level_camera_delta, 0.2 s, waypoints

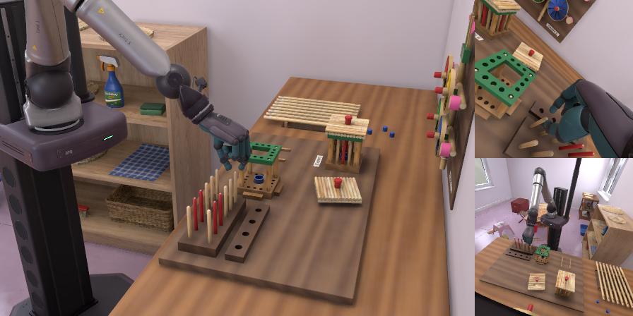R -7 544 1044, 9 100 -2, 97 -9 -22, 6, tips 15 32 124, 16 61 125, 6 43 74, -10 40 66, -22 39 59. Base. Camera 684, 0 45 89, 100 0 0

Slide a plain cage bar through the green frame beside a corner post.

R500516500t500500500i500501500m500500500r500500501l500500500 B500500500
